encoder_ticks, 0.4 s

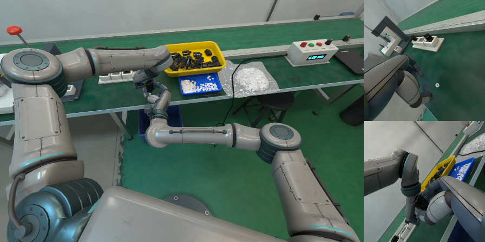R joints 75 0 79 98 -44 96 -21, 504 260 146, 53 85 -5, 85 -53 -2, 29, tips 15 25 122, 23 69 123, 6 69 123, -8 29 64, -17 31 57. L joints 112 45 54 89 40 113 -89, 578 328 50, 0 -1 -100, -7 -100 1, 7, tips 18 -29 104, 18 -66 105, 6 -36 87, -9 -31 79, -18 -32 70. Torso joints 679. Camera 117 19 572, 52 15 -84, 28 -96 0
2901,2044,2941,3160,1545,3136,1810,29,15,25,122,23,69,123,6,69,123,-8,29,64,-17,31,57,3318,2557,2662,3062,2499,3328,1033,7,18,-29,104,18,-66,105,6,-36,87,-9,-31,79,-18,-32,70,679

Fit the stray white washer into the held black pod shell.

2900,2044,2940,3159,1544,3135,1811,15,17,50,113,22,55,120,6,56,118,-8,29,64,-17,31,58,3236,2574,2752,3047,2416,3372,1003,6,18,-29,104,18,-66,105,6,-36,86,-9,-31,78,-18,-33,70,680
